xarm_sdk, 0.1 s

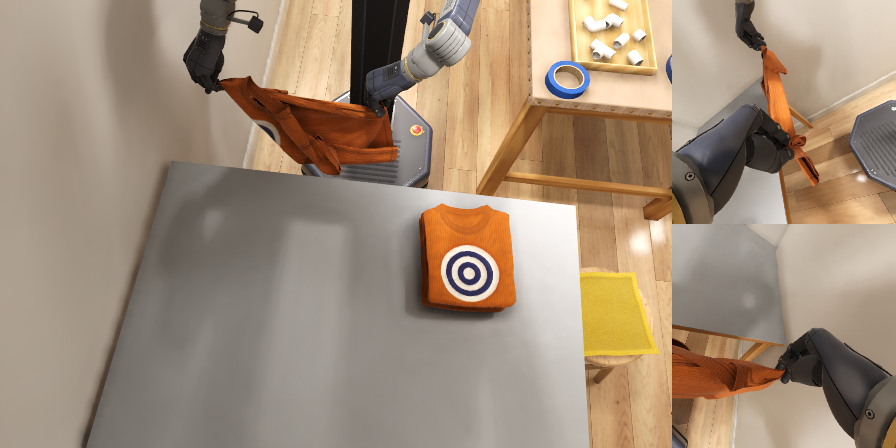R 320 -358 935, 0 0 -100, 89 -45 0, 0, tips 14 73 108, 20 46 121, 5 36 119, -13 47 122, -28 49 110. L 316 32 933, 1 0 -100, -10 99 0, 1, tips 15 -34 124, 21 -50 126, 3 -50 126, -11 -43 120, -27 -49 109. Base. Camera 1030 31 1890, -38 -6 -92, -13 99 -1
right.set_servo_cartesian([319.5, -358.1, 935.4, 179.8, -0.2, 63.0])
right.set_gripper_position(0)
right.move_thumb(13.7, 73.0, 108.4)
right.move_index(20.4, 45.7, 120.6)
right.move_middle(5.3, 35.9, 118.7)
right.move_ring(-12.9, 47.2, 121.9)
right.move_little(-27.5, 48.6, 109.6)
left.set_servo_cartesian([316.4, 32.0, 933.2, -179.8, 0.4, -174.0])
left.set_gripper_position(9)
left.move_thumb(14.8, -34.3, 124.2)
left.move_index(21.2, -50.3, 125.7)
left.move_middle(3.2, -50.4, 126.1)
left.move_ring(-11.4, -42.7, 119.8)
left.move_little(-27.1, -49.1, 108.7)
base.move(0.0, 0.0, 0.0)

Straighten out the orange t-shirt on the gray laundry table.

right.set_servo_cartesian([325.9, -359.2, 933.4, 180.0, 0.1, 63.0])
right.move_thumb(19.6, 77.3, 105.2)
right.move_index(19.2, 35.9, 114.8)
right.move_middle(5.0, 35.7, 117.9)
right.move_ring(-12.9, 47.2, 122.0)
right.move_little(-27.4, 48.6, 109.6)
left.set_servo_cartesian([322.8, 32.1, 931.1, -180.0, 0.1, -173.9])
left.set_gripper_position(0)
left.move_thumb(21.6, -79.0, 98.7)
left.move_index(17.9, -23.0, 110.5)
left.move_middle(5.5, -36.3, 117.9)
left.move_ring(-11.1, -41.3, 119.1)
base.move(-4.1, 0.0, 0.0)
